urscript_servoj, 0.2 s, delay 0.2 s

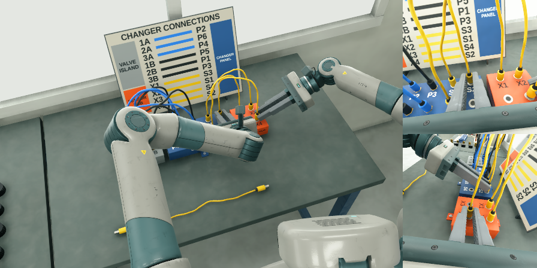R joints 80 43 -88 72 -33 65 -84, 695 -147 67, -6 88 -47, 100 7 -1, 13. L joints 101 7 -119 106 -148 84 121, 729 -21 67, 88 6 -47, 7 -100 1, 13. Torso joints 595. Base. Camera -70 203 1053, 59 -11 -80, -24 -97 -4
servoj([1.3999, 0.7501, -1.5388, 1.2554, -0.5779, 1.1269, -1.4620]) # right
rq_move(228) # right
servoj([1.7593, 0.1177, -2.0815, 1.8489, -2.5832, 1.4609, 2.1074]) # left
rq_move(228) # left
set_torso([0.595])
set_base([0.000, 0.000, 0.0000])

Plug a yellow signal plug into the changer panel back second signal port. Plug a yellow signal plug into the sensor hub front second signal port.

servoj([1.3847, 0.7366, -1.5406, 1.2312, -0.5842, 1.1344, -1.4739]) # right
rq_move(254) # right
servoj([1.7390, 0.1141, -2.0881, 1.8273, -2.5876, 1.4461, 2.1014]) # left
rq_move(254) # left
set_torso([0.594])
set_base([0.000, 0.000, 0.0001])
